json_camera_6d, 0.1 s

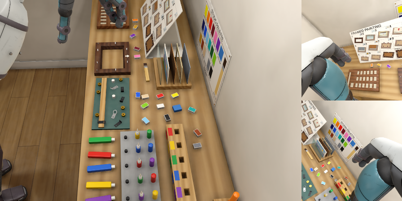R -147 -179 729, -4 65 76, 83 -41 39, 119, tips 21 -14 152, 30 130 154, 6 130 155. L -353 -638 1163, -4 65 76, -83 41 -39, 119, tips 22 14 152, 30 -130 154, 6 -130 154. Base. Camera 988, 4 -64 -76
{"right": {"position": [-0.147, -0.179, 0.729], "rotation": [-0.561, -0.645, 0.519, 0.827, -0.408, 0.387], "gripper": 0.119, "thumb": [0.021, -0.014, 0.152], "index": [0.030, 0.130, 0.154], "middle": [0.006, 0.130, 0.155]}, "left": {"position": [-0.353, -0.638, 1.163], "rotation": [0.559, 0.644, -0.522, -0.828, 0.407, -0.385], "gripper": 0.119, "thumb": [0.022, 0.014, 0.152], "index": [0.030, -0.130, 0.154], "middle": [0.006, -0.130, 0.154]}, "base": [0.000, 0.000, 0.000]}

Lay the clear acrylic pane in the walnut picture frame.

{"right": {"position": [-0.146, -0.178, 0.728], "rotation": [-0.561, -0.646, 0.517, 0.827, -0.409, 0.387], "gripper": 0.119, "thumb": [0.021, -0.014, 0.152], "index": [0.030, 0.130, 0.154], "middle": [0.006, 0.130, 0.155]}, "left": {"position": [-0.351, -0.637, 1.162], "rotation": [0.559, 0.645, -0.521, -0.828, 0.407, -0.385], "gripper": 0.119, "thumb": [0.022, 0.014, 0.152], "index": [0.030, -0.130, 0.154], "middle": [0.006, -0.130, 0.154]}, "base": [0.009, -0.013, -0.010]}
